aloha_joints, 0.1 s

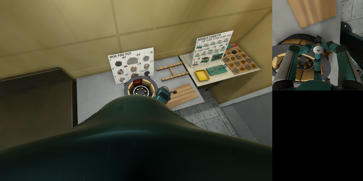R joints 38 -3 107 8 -65 169, 366 -204 131, 0 0 -100, -89 46 0, 21, tips 0 -17 151, 18 10 152, -16 9 152. Torso joints 839. Base. Camera 91 0 911, 41 -1 -91, -2 -100 0
[0.661, -0.047, 1.866, 0.134, -1.131, 2.944, 0.14, 0.000, -0.017, 0.151, 0.018, 0.010, 0.152, -0.016, 0.009, 0.152, 0.839, 0.000, 0.000, 0.000]

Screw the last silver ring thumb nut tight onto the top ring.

[0.669, -0.051, 1.874, 0.148, -1.138, 2.923, 0.00, 0.000, -0.010, 0.147, 0.008, 0.005, 0.146, -0.006, 0.003, 0.146, 0.840, 0.000, 0.000, 0.000]
